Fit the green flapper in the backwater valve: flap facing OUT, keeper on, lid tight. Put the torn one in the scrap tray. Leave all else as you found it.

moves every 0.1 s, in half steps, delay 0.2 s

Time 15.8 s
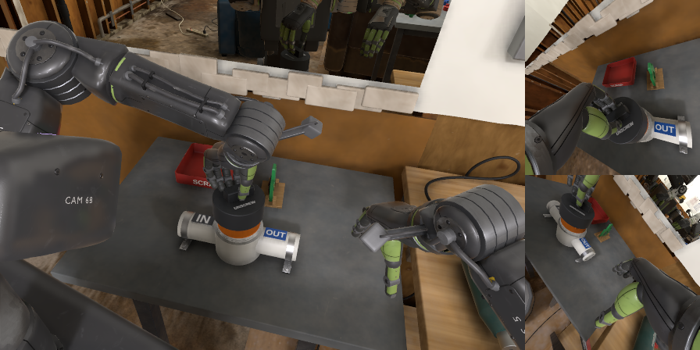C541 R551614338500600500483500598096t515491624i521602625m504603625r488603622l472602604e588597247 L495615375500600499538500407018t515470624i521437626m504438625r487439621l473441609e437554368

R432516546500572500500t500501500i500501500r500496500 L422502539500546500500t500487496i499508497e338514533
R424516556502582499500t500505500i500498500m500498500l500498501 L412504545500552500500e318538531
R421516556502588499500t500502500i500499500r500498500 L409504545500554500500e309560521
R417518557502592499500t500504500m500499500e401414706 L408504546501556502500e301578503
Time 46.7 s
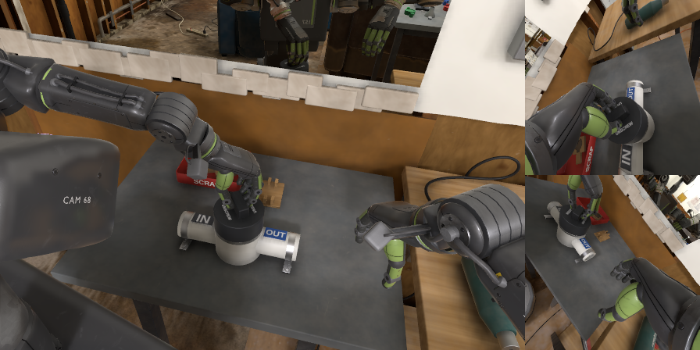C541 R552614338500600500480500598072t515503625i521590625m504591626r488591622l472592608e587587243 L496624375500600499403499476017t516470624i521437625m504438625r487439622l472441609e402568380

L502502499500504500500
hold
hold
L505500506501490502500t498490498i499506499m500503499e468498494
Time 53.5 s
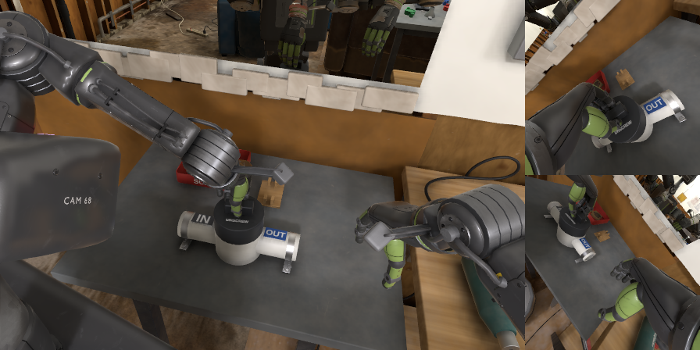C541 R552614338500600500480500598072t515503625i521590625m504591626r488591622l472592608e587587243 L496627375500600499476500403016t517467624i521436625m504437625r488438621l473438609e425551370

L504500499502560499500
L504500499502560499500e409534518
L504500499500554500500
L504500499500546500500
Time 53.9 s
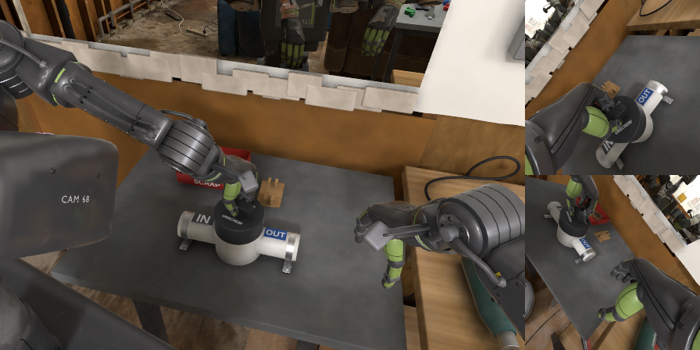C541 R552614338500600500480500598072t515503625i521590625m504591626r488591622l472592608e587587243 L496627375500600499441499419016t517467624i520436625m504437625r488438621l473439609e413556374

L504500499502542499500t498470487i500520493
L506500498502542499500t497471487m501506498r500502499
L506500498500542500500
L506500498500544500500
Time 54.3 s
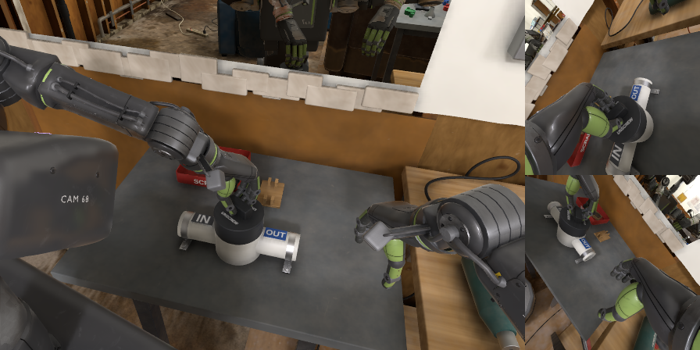C541 R552614338500600500480500598072t515503625i521590625m504591626r488591622l472592608e587587242 L495627375500600500416500446015t519467624i520435625m504438624r488440621l473439609e405561377

L505500496500544500500t495470487
L505500496500542500500e456536507
L506500495500532500500t492470486m500504498
L505500493500522500500
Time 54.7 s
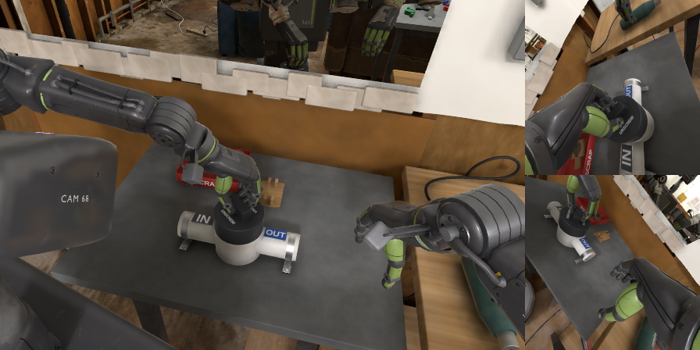C541 R552614338500600500480500598072t515503625i521590625m504591626r488591622l472592608e587587242 L495627375500600500402500479015t522467624i520435625m504440624r488442620l473439609e402567379

L505500493498518501500t490470486i500521492m500503499
L505500493498516501500
L505500493498516501500t488471486
L503500495498516501500
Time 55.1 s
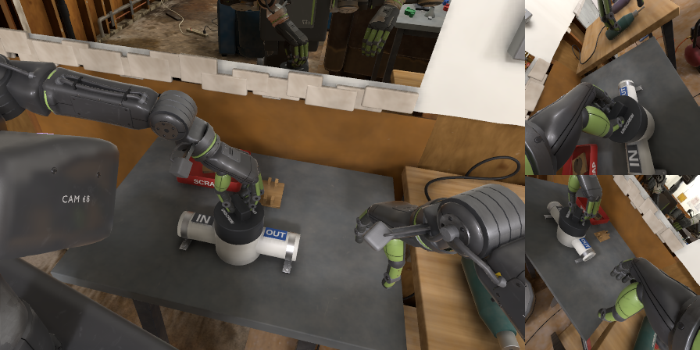C541 R552614338500600500481500598072t515503625i521590625m504591626r488591622l472592608e587588242 L496627375500600501400500496014t523467624i519434626m504440624r488442620l473439609e401570380

L503500495498518501500t486471486i502521493m500502499
L505500493500518500500
L505500493498518501500t484471486
R502502496 L502502496500496500500
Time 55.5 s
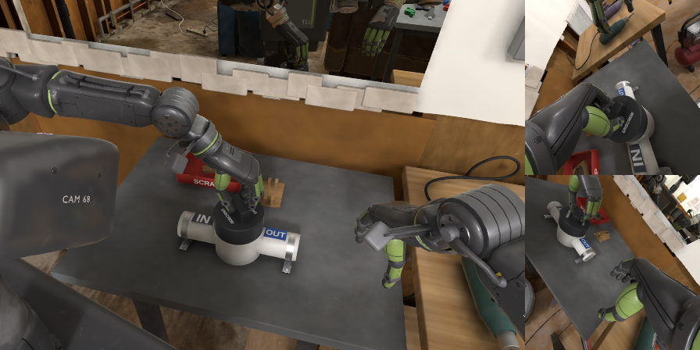C541 R552614338500600500481500598072t515503625i521590625m504591626r488591622l472592608e587588242 L496627375500600500400500506014t524466623i518434626m504441624r488442620l473439609e401572381

hold
hold
hold
hold
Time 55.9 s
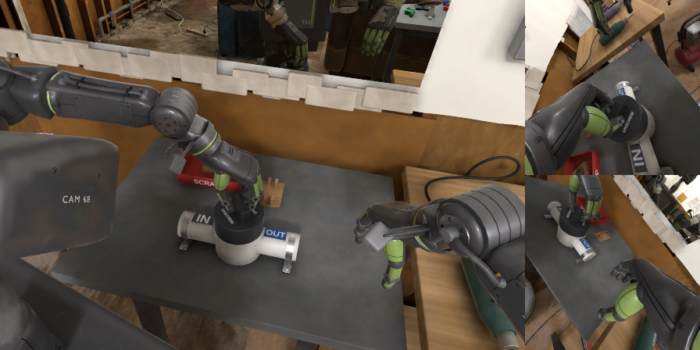C541 R552614337500600500480500598072t515503625i521590625m504591626r488591622l472592608e587588242 L495627376501600501400501505014t524466623i519433626m504441624r488442620l473439609e400572381

Lt495485495i502513497m500501500
Lt499499500i500501500m500501500
L503500495t499502500i500498500m500498500r500498500l500498500
L502494493500500503500t498504500i499496500m500496500r500496500l500495500
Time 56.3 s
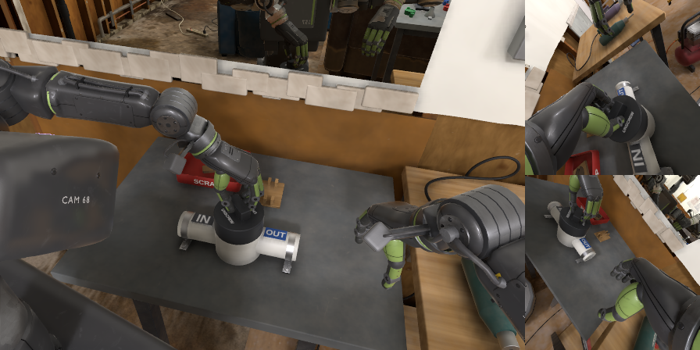C541 R552614337500600500481500598072t515503625i521590625m504591626r488591622l472592608e587588242 L495627376501600501400501505014t525466623i519433626m504440624r488442620l473439609e400573381

L502474496498488501500t496510500i500491499m500490500r500490501l500491500
L498452494498476501500t493517500i501486499m500486501r500487501l500484500
L475436487500466500500t493513501i502492500m500487501r500488501l500486500e437464470
L448430477500460500500i502499500r500490501e411462458
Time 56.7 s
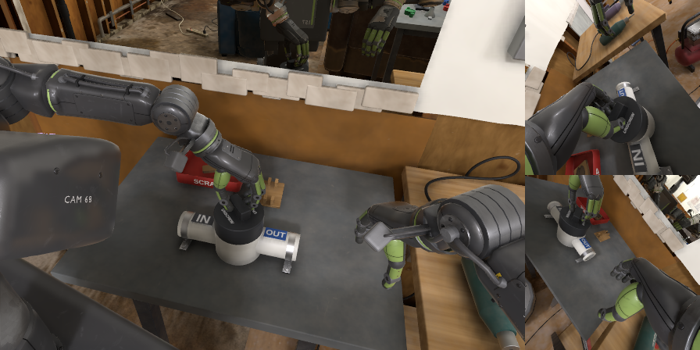C541 R552614337500600500481500598072t515503625i521590625m504591626r488591622l472592608e587588242 L496624375500600501400500502024t524471624i518428626m504436624r488437620l473434609e401571381

L417442469498466501500t497501500e384486455
L398464462498476501500t498500500e367518454
L391476460498482501500e362538451
L399480460497486503500t499500500e372550450
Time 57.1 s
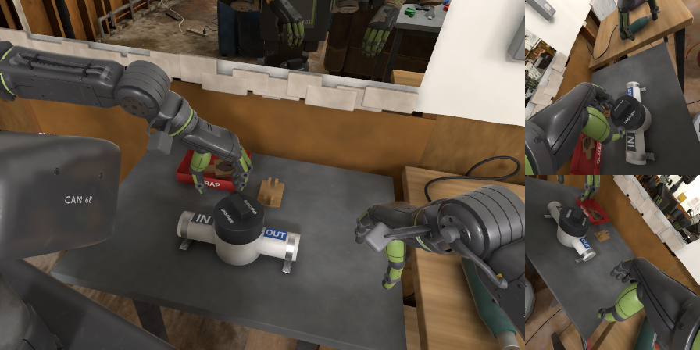C541 R552614337500600500481500598072t515503625i521590625m504591626r488591622l472592608e587587242 L485611372500600500403500477047t517484625i520422625m504423625r488423622l473421609e390561374

L424484468497490503500e395552456
L452492478498492501500
R506502498 L477496488
hold
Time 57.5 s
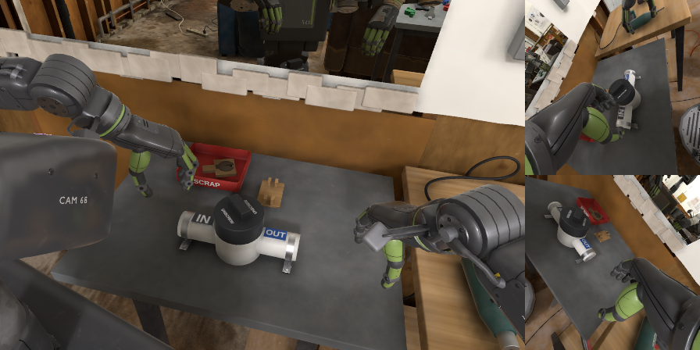C541 R552614337500600500480500598072t515503625i521590625m504591626r488591622l472592608e587588242 L463606364500600499406500466046t515484624i520422625m504423625r488423622l473421609e370565365

hold
hold
hold
hold
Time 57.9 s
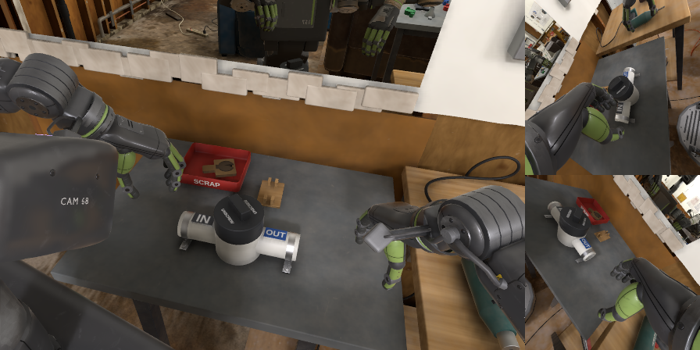C541 R552614337500600500481500598072t515503625i521590625m504591626r488591622l472592608e587588242 L460605363500600499407500464046t515484624i520422625m504423625r488423622l473421609e367567364

hold
hold
hold
hold
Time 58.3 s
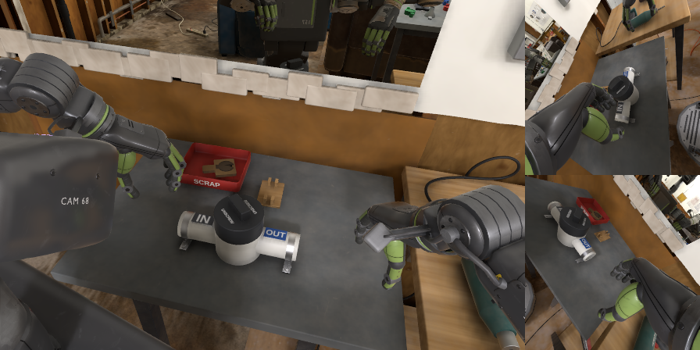C541 R552614337500600500481500598072t515503625i521590625m504591626r488591622l472592608e587588242 L460605363500600499407499464046t515484624i520422625m504423625r488423622l473421609e367567364

hold
hold
hold
hold
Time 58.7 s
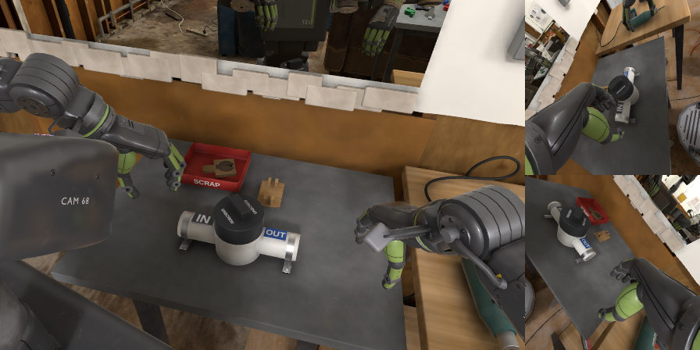C541 R552614337500600500480500598072t515503625i521590625m504591626r488591622l472592608e587588242 L460605363500600499407499464046t515484624i520422625m504423625r488423622l473421609e367567364

done
